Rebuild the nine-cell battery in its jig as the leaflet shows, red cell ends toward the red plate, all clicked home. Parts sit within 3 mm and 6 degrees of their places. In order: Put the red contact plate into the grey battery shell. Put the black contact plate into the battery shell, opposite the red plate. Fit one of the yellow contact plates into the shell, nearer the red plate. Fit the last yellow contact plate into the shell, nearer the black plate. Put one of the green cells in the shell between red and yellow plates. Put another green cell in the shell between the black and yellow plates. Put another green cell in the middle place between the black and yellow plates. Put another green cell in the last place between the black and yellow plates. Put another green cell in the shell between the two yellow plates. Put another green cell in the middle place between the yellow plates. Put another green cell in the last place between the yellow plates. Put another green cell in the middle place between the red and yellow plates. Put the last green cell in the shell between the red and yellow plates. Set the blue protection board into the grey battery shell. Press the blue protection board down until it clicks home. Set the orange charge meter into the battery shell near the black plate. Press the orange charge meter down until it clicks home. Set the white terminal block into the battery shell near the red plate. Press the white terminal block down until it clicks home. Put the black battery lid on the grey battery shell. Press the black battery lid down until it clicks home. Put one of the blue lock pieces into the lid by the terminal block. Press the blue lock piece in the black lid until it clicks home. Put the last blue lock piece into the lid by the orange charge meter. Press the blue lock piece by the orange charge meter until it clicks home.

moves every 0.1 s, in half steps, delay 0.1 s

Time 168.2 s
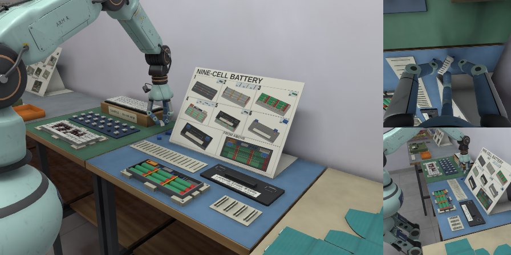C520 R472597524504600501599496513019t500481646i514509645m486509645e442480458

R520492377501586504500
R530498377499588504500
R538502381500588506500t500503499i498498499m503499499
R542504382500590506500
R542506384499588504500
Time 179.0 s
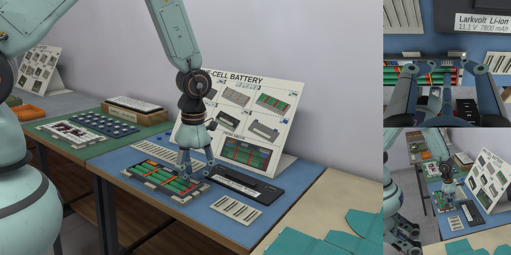C520 R503603433501600500535500406029t500477647i519511646m481511646e464464419

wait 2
R500500500500496500500
R500500500500490500500
R500500500500478500500
R500500498500462500500
R500500498500440500500
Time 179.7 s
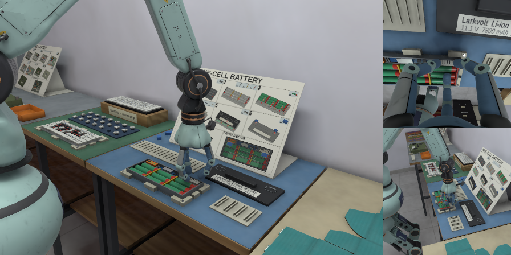C520 R503603433501600500546499411029t500477647i520512646m481511646e464464419

R500500500500424500500
R500500500500414500500
R500502500498408500500
R500502500498406500500
R500500500500404500500
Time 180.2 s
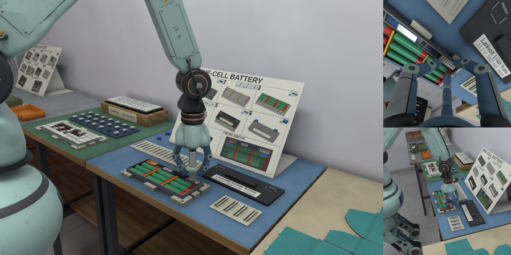C520 R503603433501600500595499469029t500477647i520512646m481511646e464464419

R500500500500406502500
R500502500500406500500
R500502500500410500500
R500500500498418500500
R500500500500434500500
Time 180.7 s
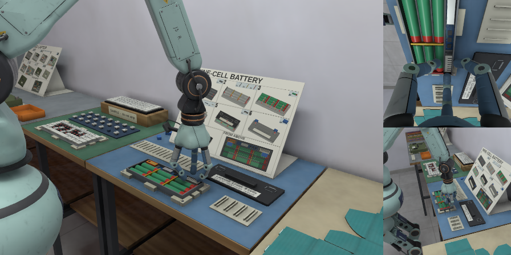C520 R503603433501600501585499552029t500477647i520512646m481511646e464464419

R500500500500452500500
R500500500500470500500
R500500500500486500500
hold
hold
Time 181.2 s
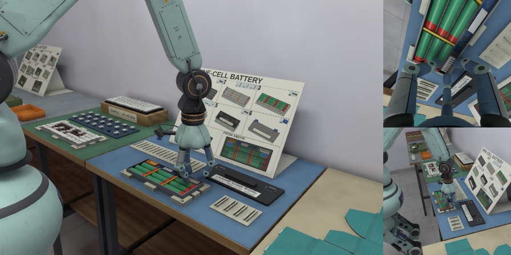C520 R503603433501600501564499577029t500477647i520512646m481511646e464464419

R511494503t500497499i503501500m497502500
R526486506
R554480511500502500500t500497500
R580478515
R598486518499504502500
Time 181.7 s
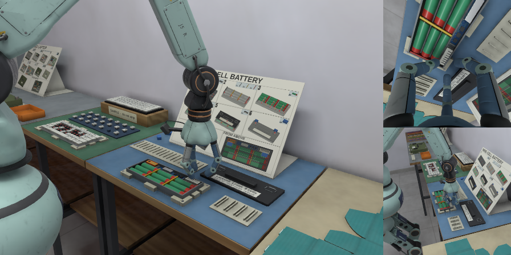C520 R511600435501600501565499576035t500474646i522513646m478513646e466466418

R604496519
R595502517500504500500
R576506514
R552510509500502498500
R531510507
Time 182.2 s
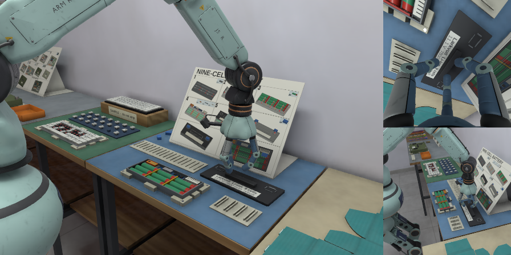C520 R536599439499600500567501574036t500474647i523513646m478513646e477478419

R513506503
hold
hold
hold
R499508502
